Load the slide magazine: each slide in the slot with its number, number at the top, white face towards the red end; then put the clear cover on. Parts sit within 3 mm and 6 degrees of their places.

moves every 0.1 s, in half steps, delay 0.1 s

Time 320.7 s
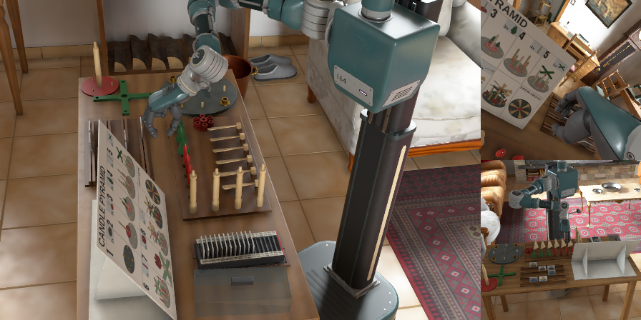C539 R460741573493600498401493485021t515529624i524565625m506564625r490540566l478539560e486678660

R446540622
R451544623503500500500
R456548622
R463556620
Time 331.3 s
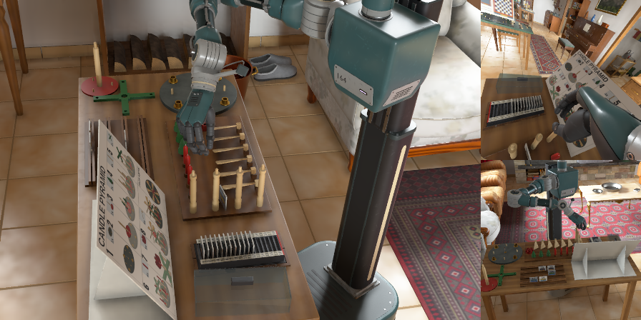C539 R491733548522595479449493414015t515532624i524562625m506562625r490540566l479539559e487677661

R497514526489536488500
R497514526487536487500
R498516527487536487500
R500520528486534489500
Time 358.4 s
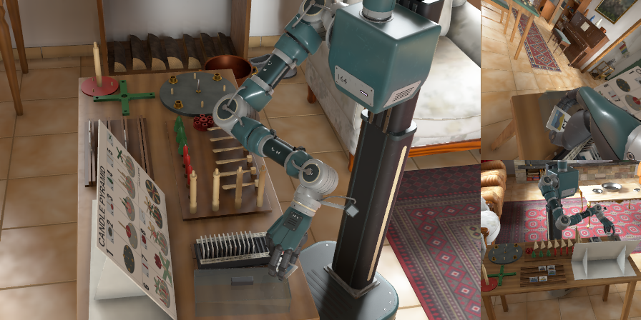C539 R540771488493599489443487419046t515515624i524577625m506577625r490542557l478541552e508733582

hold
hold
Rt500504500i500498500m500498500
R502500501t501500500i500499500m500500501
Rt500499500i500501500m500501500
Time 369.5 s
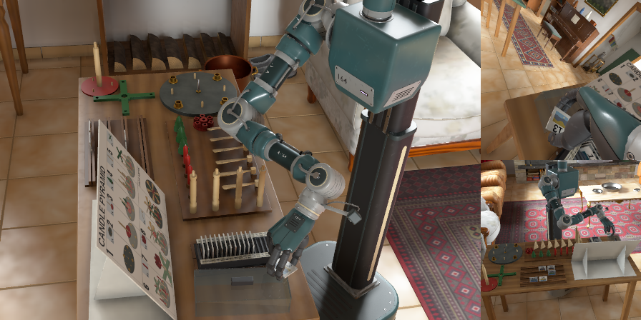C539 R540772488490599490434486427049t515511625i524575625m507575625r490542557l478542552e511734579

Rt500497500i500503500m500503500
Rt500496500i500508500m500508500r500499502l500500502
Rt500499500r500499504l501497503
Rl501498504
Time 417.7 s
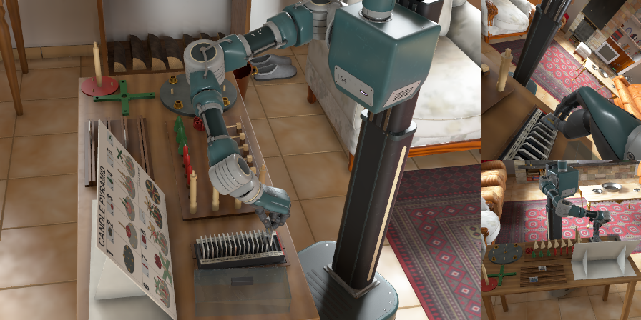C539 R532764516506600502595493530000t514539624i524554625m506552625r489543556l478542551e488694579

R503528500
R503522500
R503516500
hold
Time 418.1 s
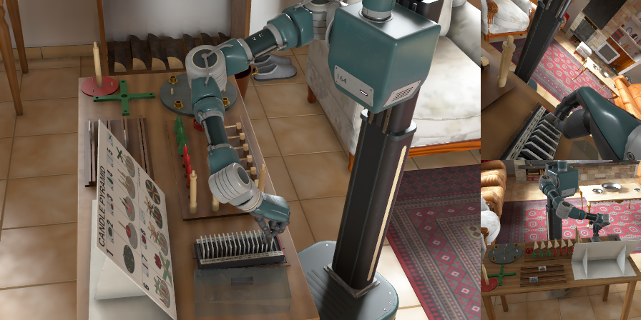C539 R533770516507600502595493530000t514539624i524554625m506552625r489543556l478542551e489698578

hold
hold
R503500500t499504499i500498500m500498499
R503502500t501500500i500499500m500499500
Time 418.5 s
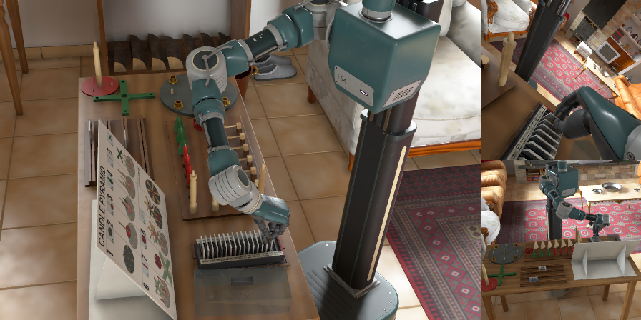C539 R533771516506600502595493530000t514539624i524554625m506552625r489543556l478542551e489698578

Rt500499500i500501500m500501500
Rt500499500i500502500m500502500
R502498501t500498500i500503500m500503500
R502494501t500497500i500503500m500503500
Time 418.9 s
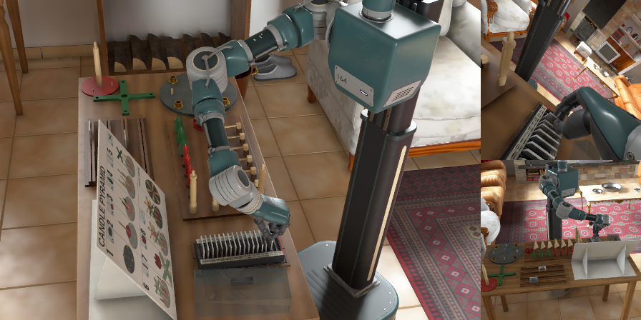C539 R533771516506600502595493530002t515537624i524555625m506554626r489543556l478542551e489699578

R500482500t500490500i500508500m500510500r500498504l500499503
R500466500r500499503
R497444503500504500500t500495500r500498507l501498506e486466507
R494424508500508500500i500502500r500500504l501499503e479454519
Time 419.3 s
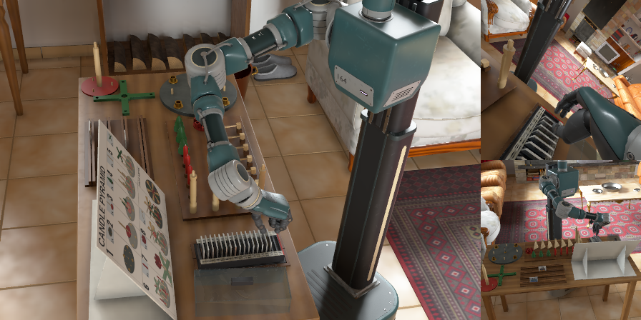C539 R532766516506600502595493530019t515529624i524563625m506563626r490542559l478541553e488697579

R482406516500516500500r500500504l500500503e471446538
R467396527500526500500r500500502l500500502e465446562
R450402542500538500500r500500502e460444589
R440412551500546497500
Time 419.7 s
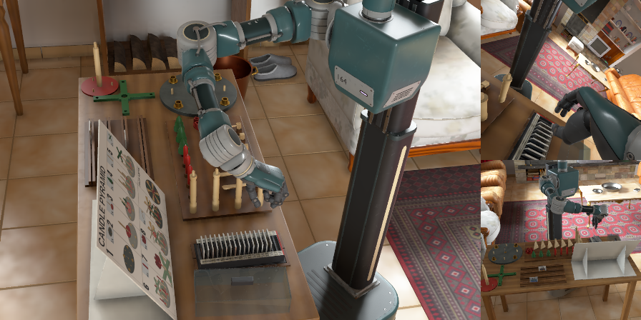C539 R527747521506600501598494516021t515529624i524564625m506564626r490541564l478540558e482686587

R429428561501554498500r500499501l501500501
R421442567500560500500r500499501
R416458571500564500500e492474641
R412470572500566500500r500500501l500499501e505480639
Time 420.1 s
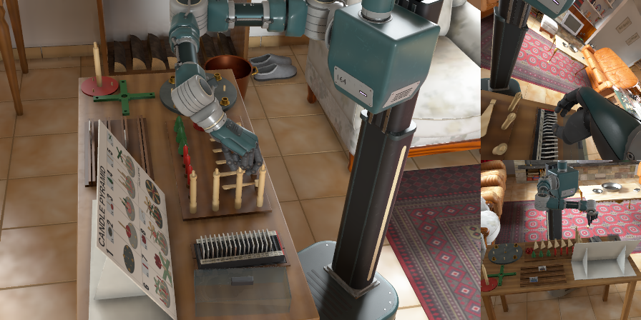C539 R511733534506600498597493476021t515529624i524564625m506564626r490541565l479540559e476678613

R409480573500568500500e517482636
R409490575500568500500
R409492575500568500500
R411498577500568500500
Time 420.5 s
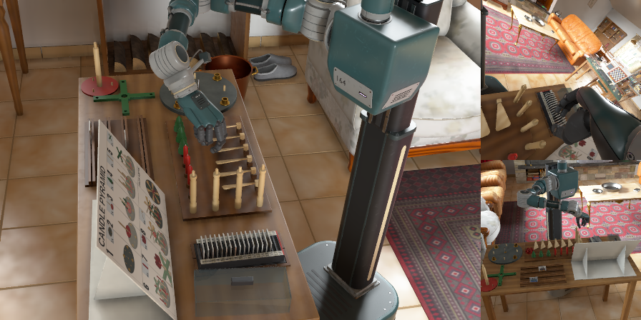C539 R491729549505600495574493433021t515529624i524564625m506564626r490541566l478539560e479674642

R409506575502568501500e543500598
R409512575502568501500e545500587
R410516574502568501500e546504577
R412520575500568500500e545508565
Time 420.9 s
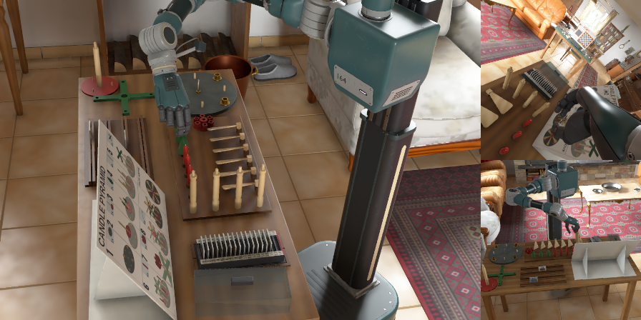C539 R471731564503600494533493406021t515529624i524564625m506564626r490541566l478539560e488675663

R412520575500566500500
R410524574500566503500
R412530572502566501500
R415532572502566501500
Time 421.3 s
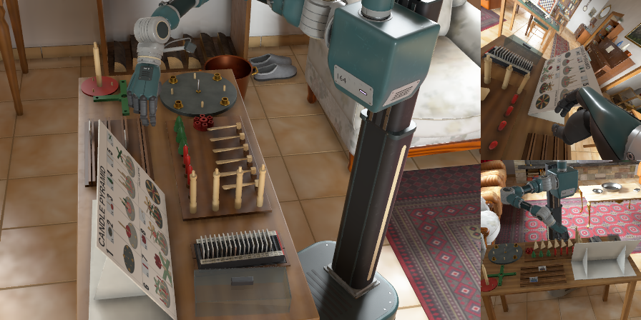C539 R452736580500600493485493401021t515529624i524564625m506564626r490541566l478539560e496676674

R415534572502566501500
R415536572500566503500
R414540569500566503500
R416542568502564501500
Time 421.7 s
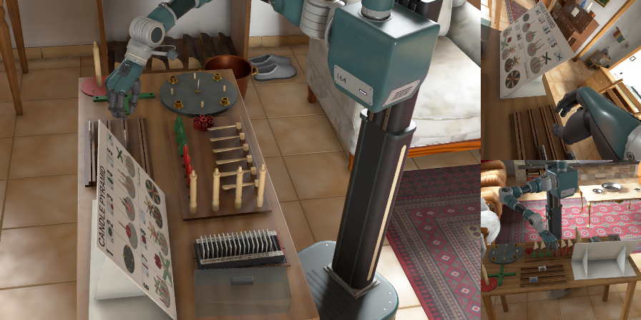C539 R433743595497600494441494419021t515529624i524564625m506564626r490541566l478539560e500678679

R417546566502562501500
R418550567502562501500
R421556564503560503500e471504469
R425560560503558503500e463504457
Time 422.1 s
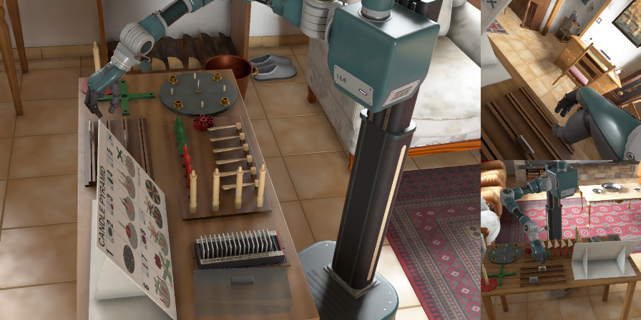C539 R415754609496600496412495453021t515529624i524564625m506564626r490541566l478539560e498679676

R439556546502546504500
R458550532500534503500
R478540521502520501500
R491528508502510501500
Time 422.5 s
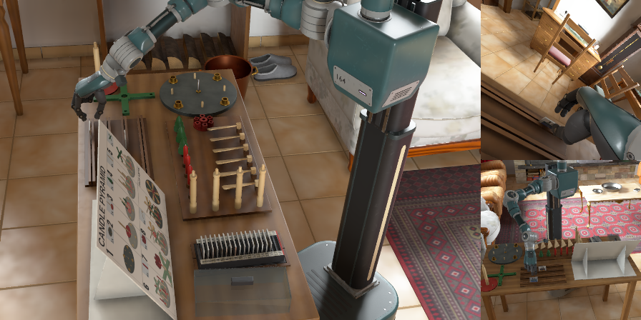C539 R403766618495600498402494482021t515529624i524564625m506564626r490541566l478539560e492681669

R499514502
hold
hold
hold
hold
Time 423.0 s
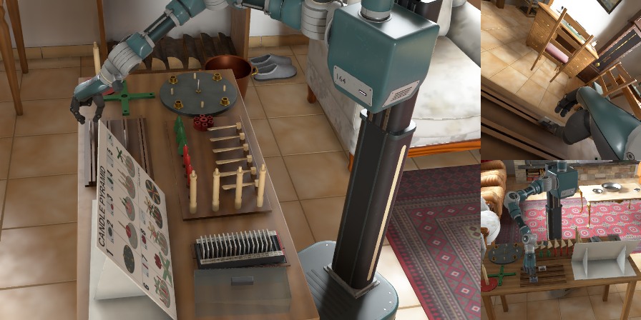C539 R402769619494600499401494484021t515529624i524564625m506564626r490541566l478539560e490683666

R503510500t500504500i500496500m500494499
R503520500
R503524500t500504500i500496500m500495500
R503518500t500504500i500496500m500496500
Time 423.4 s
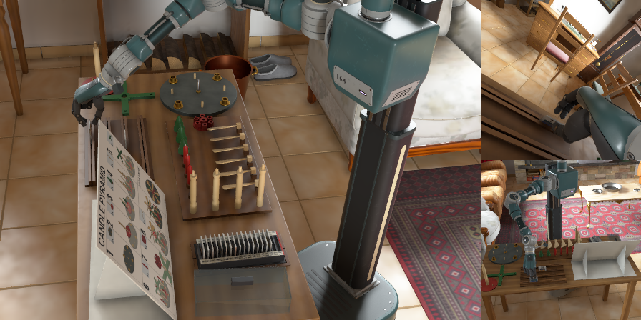C539 R402772619494600499401494484013t515532624i524561625m506559625r490541566l478539560e490683665

R503512500t500504500i500496500m500496500
R504506498t500504500i500495500m500495500
Rt500504500i500495500m500495500
R503498500t500504500i500495500m500496500
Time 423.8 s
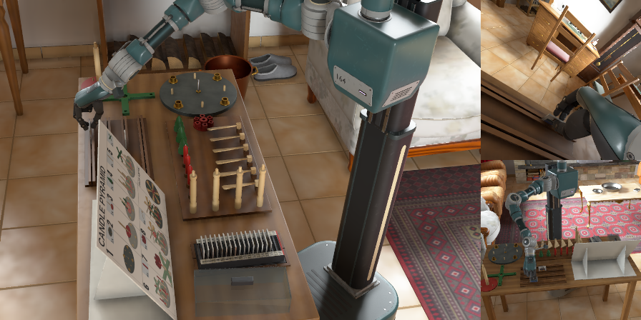C539 R402774619494600499401494484003t515536624i524556625m506554625r490541566l478539560e489685664

R503492500t500501500i499499500m500499500
R503484500t501505498i499499499m500498498r500500499l501500499
R504464498t501508497i499498498m500496497r500500497l501500497
R507442498
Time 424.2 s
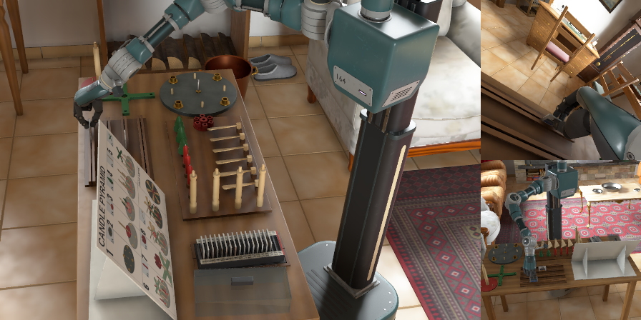C539 R402772619494600499401494484000t515538624i523553625m506553625r490541565l479539559e489684665

R515418491i499497499m499495498r500500497l501500497
R527406483i499496499r500500497l501501497
R547406461
R568418442r500500497l500500498
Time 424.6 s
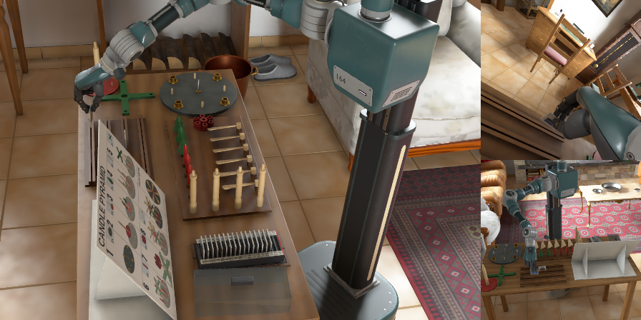C539 R405755617494600499401493484000t515538624i523553625m506552625r490540561l479540555e493680671

R581430430t500507498m500497499l500500498e512486517
R586438424r500501497l500500498e505486507
R586444421e498490496
R586450418500500497500e490492487
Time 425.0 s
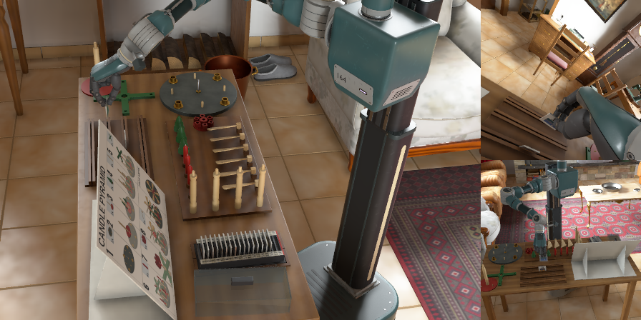C539 R421741603493600499401493484000t515538624i523553625m506552625r490541558l479540553e496677675

R587454414m500496498r500501498l500501499e482488478
R588454412e476486470
R588458412e471484460
R588462412r500501499l500501499e465484448
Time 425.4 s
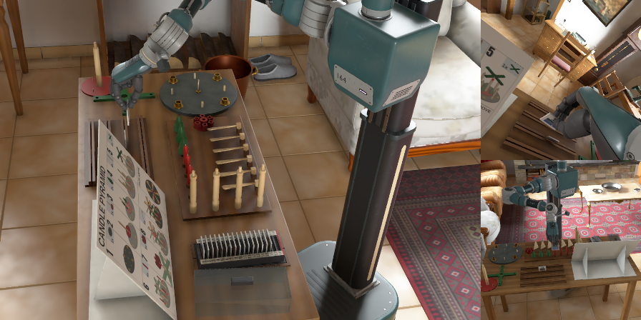C539 R439731586494600499401494484000t515538624i523553625m506552625r490542556l478541551e493675671

R589466410e461482437
R592468410e461478428
R594470412e461478418
R593474413e464476405
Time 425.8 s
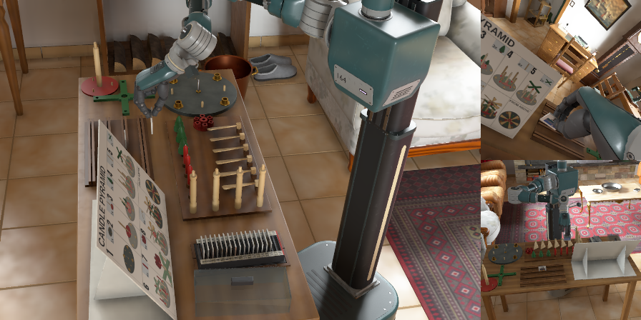C539 R458724568494600499401494484000t515538624i523553625m506552625r490543556l478541551e485671658

R594478414e468478398
R597482414e473476392
R600486417e479482384
R602492418e488482376
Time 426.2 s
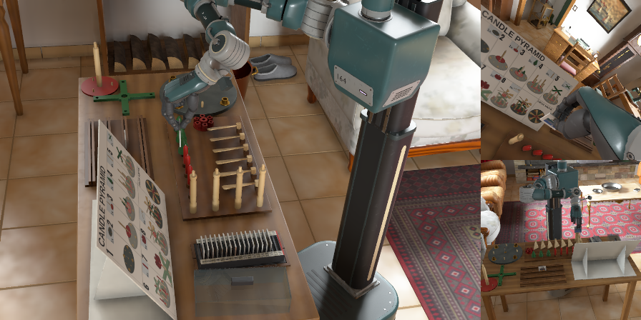C539 R477720551494600499401494484000t515538624i523553625m506552625r490543556l478542551e478666637

R603498422e497484375
R606504425498500499500e513472368
R608514429e527454370
R607522433e544444368
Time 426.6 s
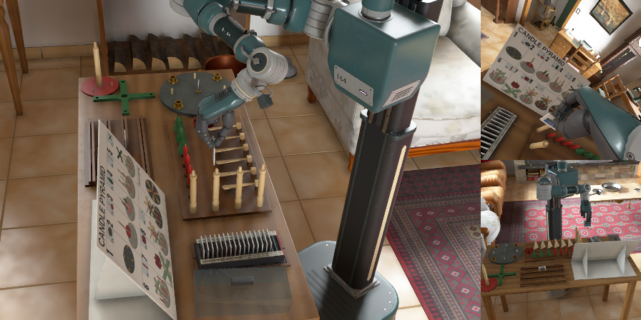C539 R498720535495600499401495484000t515538624i523553625m506552625r490543556l478542551e478661609

R605534439e550464373
R604548446e551502379
R597566455e546536390
R587580463
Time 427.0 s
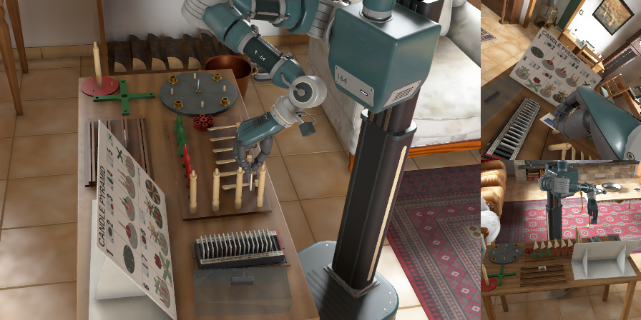C539 R520729523495600499401495484000t515538624i523553625m506552625r490543556l478542551e488654582

R573596472
R556606479e534590437
R535598490e517604467
R518582497
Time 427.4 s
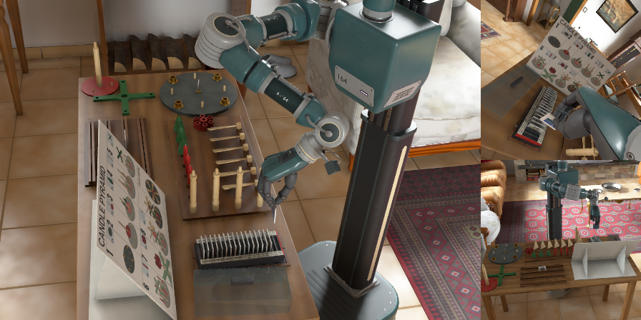C539 R533749517495600500401495484000t515538624i523553625m506552625r490543556l478542551e496669564

R507558501500500500500e499582504
R504536501e498564509
R502518501
hold
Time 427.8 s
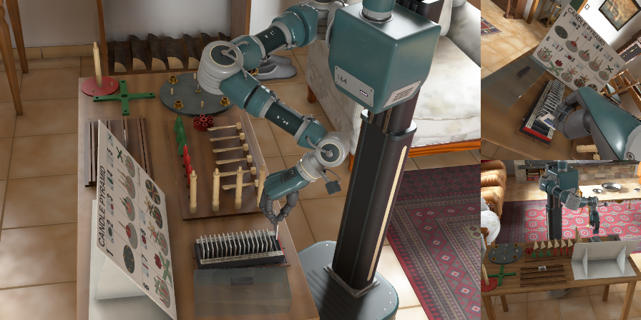C539 R535760517495600500401495485000t515538624i523553625m506552625r490543556l478542551e497686563

hold
hold
R503500500
hold
hold
hold
hold
hold
R502500501
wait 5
R500514500502488501500
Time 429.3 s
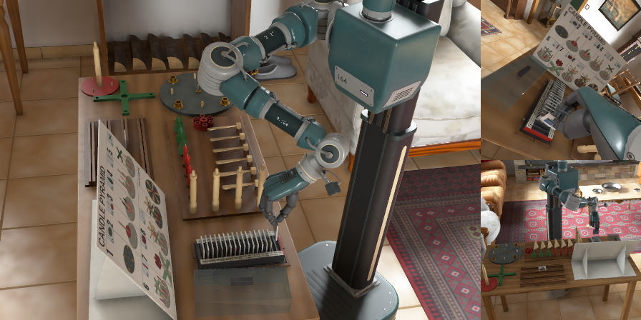C539 R535760517495600499401495485000t515538624i523553625m506552625r490543556l478542551e497687564

R498528499503480503500
R500532497503484503500t500507498i500498499
R501530498
R503530500
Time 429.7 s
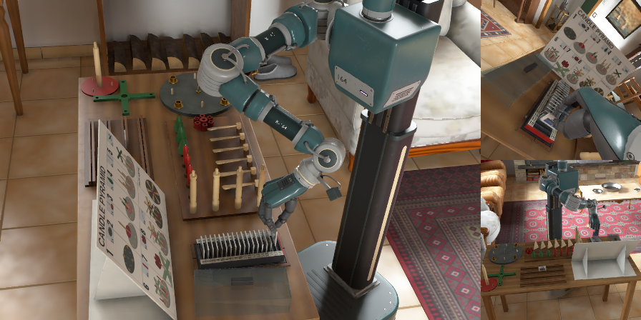C539 R534765517494600501403495475000t515538624i524553625m506552625r490543556l478542551e497688564

R502528501e501528506
R503522503e500534510
R502516501e500530510
hold
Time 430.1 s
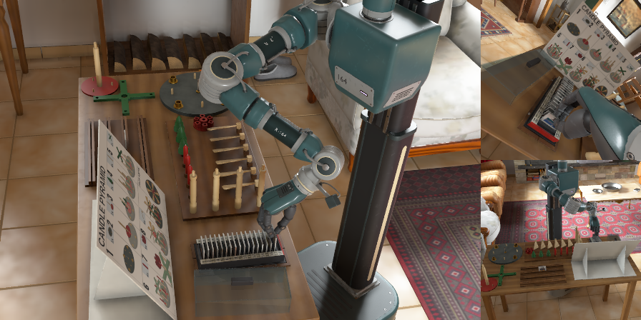C539 R535771517494600501403495475000t515538624i524553625m506552625r490543556l478542551e497694565

hold
hold
R503500500t500504499i500499500m500498499
R503502500t500501500i500499500m500499500
Rt500499500i500501500m500501500
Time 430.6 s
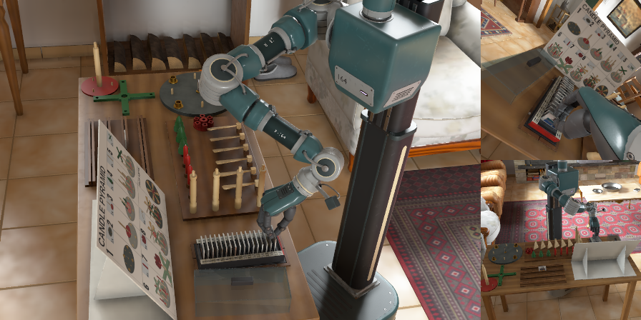C539 R534771517494600501403494475000t515538624i524554625m506552625r490543556l478542551e497695565

Rt500498500i500502500m500502500
R502500501t500498500i500503500m500503500
R502494501t500497500i500504500m500503500
R502482501t500493500i501510500m500510500r500500503l500499503
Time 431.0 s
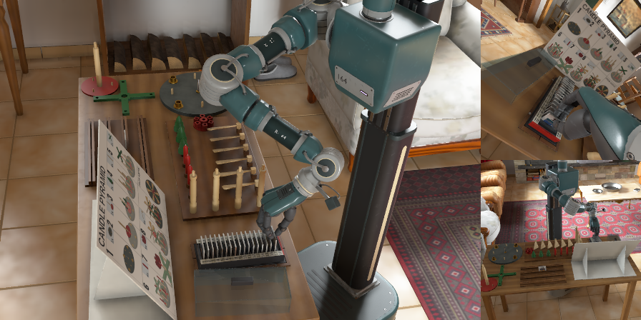C539 R535772517494600500403494475004t515536624i524555625m506555625r490543556l478542551e497696565

R500466500t500494500i500509500r500499503
R496444502i500506501r500498507l501498506
R489422504r500499504l501499503
R474404512r500500504e471438525
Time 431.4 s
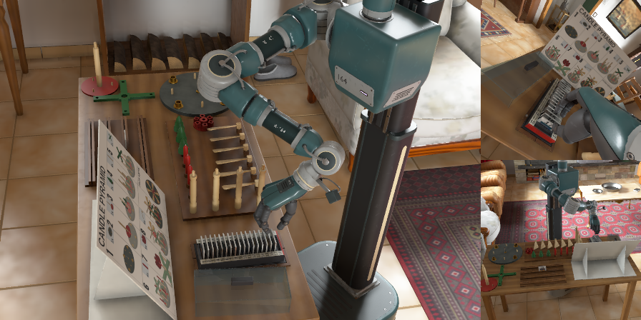C539 R534765517494600500403494475020t515530624i524565625m506564625r490541560l478540554e496692566

R456396518r500500502l500500502e463428542
R439402527500502500500e453428563
R425414537r500500502e451422581
R414430548500502500500l500500502e451430600
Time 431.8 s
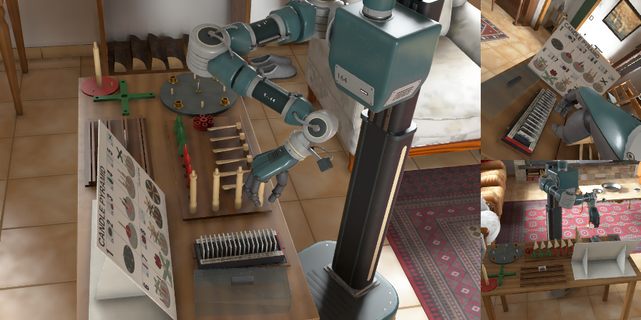C539 R525745520494600500403494475020t515529624i524565626m506564625r490541564l478539557e488678575

R407442556500502500500r500500502e457444615
R407458563500504500500r500499501e461464626
R409468570e470478631
R409480575500502500500e480490634
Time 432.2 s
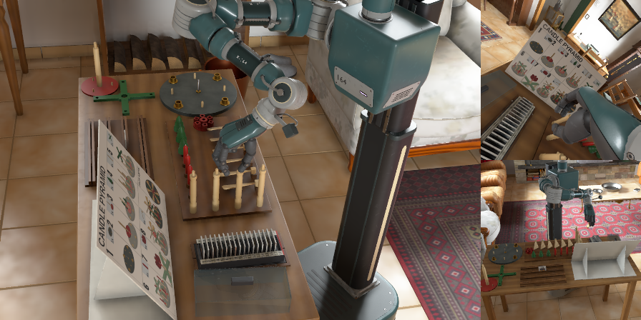C539 R506733532494600500403494477021t515529624i524565626m506564625r490541566l478539559e479667598

R410490581500502500500e491496640
R412498585499504502500e502504639
R415504588e513512638
R419510589e523518636
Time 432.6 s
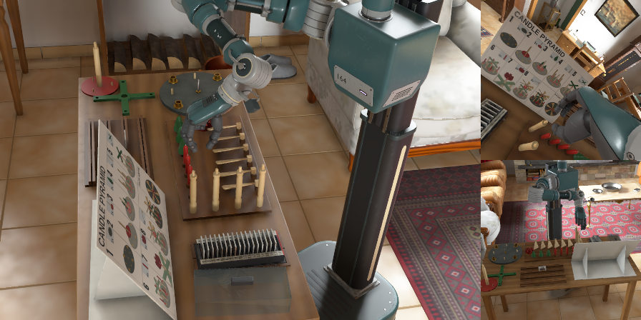C539 R486730548494600500402494479021t515529624i524565626m506564625r490540566l478539559e477665626

R422516591500502500500e534522629
R424522593500504500500e541526617
R424526593e548528612
R426532592e552530600
